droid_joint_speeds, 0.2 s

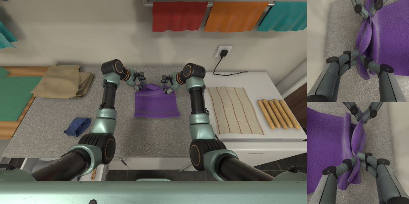R joints 25 -10 83 18 -83 -2, 629 -58 235, 37 47 -80, 91 0 42, 0, tips 0 -10 143, 12 5 145, -12 8 146. L joints 28 -9 78 19 -82 -3, 648 61 239, 37 -47 -80, -91 1 -42, 0, tips 0 10 143, 12 -5 145, -12 -6 145. Torso joints 840. Base. Head 0 56. Camera 126 0 829, 55 0 -83, 0 -100 0

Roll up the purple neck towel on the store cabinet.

[-0.15, 0.03, 0.32, 0.16, -0.15, -0.02, 1.00, 0.000, 0.000, 0.000, 0.000, 0.000, 0.000, 0.000, 0.000, 0.000, -0.16, 0.00, 0.37, 0.07, -0.18, 0.03, 1.00, 0.000, 0.000, 0.000, 0.000, 0.000, 0.000, 0.000, 0.000, 0.000, 0.000, 0.000, 0.000, 0.00, 0.00, 0.00]
